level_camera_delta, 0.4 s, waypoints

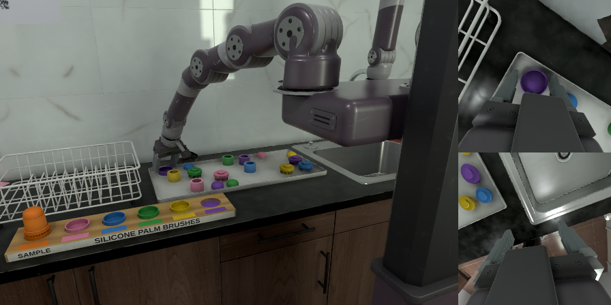R 471 251 1042, -2 99 13, 99 0 14, 94. L -256 418 1115, -30 89 35, 76 0 65, 66. Base. Camera 451, -1 31 95, 100 2 0

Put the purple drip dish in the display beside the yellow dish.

R500500500 L500498500500500500487 B500500500
